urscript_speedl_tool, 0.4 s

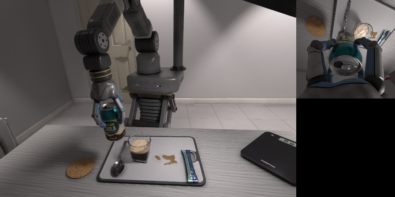R -128 246 445, 8 100 0, 82 -6 -56, 58, tips 0 -37 123, 37 0 123, 0 34 123, -34 0 123. Camera 440, -2 38 92, 100 6 0

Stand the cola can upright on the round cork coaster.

speedl(in_tool([-0.136, -0.173, 0.056, 0.12, -0.08, -0.07]), a=5)
rq_move(168)
set_thumb([0.000, 0.000, 0.000])
set_index([0.000, 0.000, 0.000])
set_middle([0.000, 0.000, 0.000])
set_ring([0.000, 0.000, 0.000])
